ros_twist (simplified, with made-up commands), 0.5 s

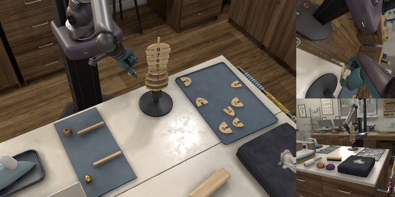R 384 99 989, 50 38 -78, -86 36 -37, 25, tips 13 22 124, 15 79 125, 6 45 62, -10 43 56, -22 42 51. Base. Camera 1261 -346 1950, -57 34 -75, 50 87 1

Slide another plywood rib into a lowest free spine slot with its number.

twist: {linear: {x: 0.108, y: -0.080, z: 0.167}, angular: {x: 0.63, y: 0.30, z: 0.14}}
gripper: {position: 0.010}
thumb: {thumb_x: 0.000, thumb_y: 0.000, thumb_z: 0.000}
index: {index_x: 0.000, index_y: 0.000, index_z: 0.000}
middle: {middle_x: 0.000, middle_y: 0.000, middle_z: 0.000}
ring: {ring_x: 0.000, ring_y: 0.000, ring_z: 0.000}
little: {little_x: 0.000, little_y: 0.000, little_z: 0.000}
cmd_vel: {linear: {x: 0.000, y: -0.001}, angular: {z: 0.000}}
